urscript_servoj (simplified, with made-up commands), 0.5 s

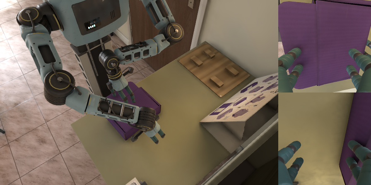R joints 78 16 -108 62 103 -62 -143, 521 -51 53, -10 20 -97, -99 -9 9, 87, tips 19 -52 131, 19 51 131, -19 52 131, -19 -52 131. L joints 53 6 -88 107 40 -102 -80, 328 -65 106, 24 2 -97, 97 8 24, 88, tips 19 52 131, 19 -52 131, -19 -52 131, -19 52 131. Torso joints 771. Base. Camera 819 -288 938, -47 30 -83, 59 80 -5
right: servoj([1.3670, 0.2738, -1.8767, 1.0814, 1.8011, -1.0890, -2.4914])
right: rq_move(56)
right: set_thumb([0.019, -0.052, 0.131])
right: set_index([0.019, 0.051, 0.131])
right: set_middle([-0.019, 0.052, 0.131])
right: set_ring([-0.019, -0.052, 0.131])
left: servoj([0.9308, 0.0988, -1.5272, 1.8751, 0.7039, -1.7716, -1.3962])
left: rq_move(55)
left: set_thumb([0.019, 0.052, 0.131])
left: set_index([0.019, -0.052, 0.131])
left: set_middle([-0.019, -0.052, 0.131])
left: set_ring([-0.019, 0.052, 0.131])
set_torso([0.771])
set_base([0.000, 0.000, 0.0000])

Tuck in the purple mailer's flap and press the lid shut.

right: servoj([1.3657, 0.2717, -1.8760, 1.0762, 1.8024, -1.0901, -2.4944])
right: rq_move(53)
right: set_index([0.019, 0.053, 0.130])
left: servoj([0.9193, 0.0798, -1.6873, 1.8552, 0.4854, -1.7287, -1.3081])
left: set_index([0.019, -0.052, 0.132])
left: set_middle([-0.019, -0.053, 0.131])
set_base([0.000, 0.000, 0.0002])
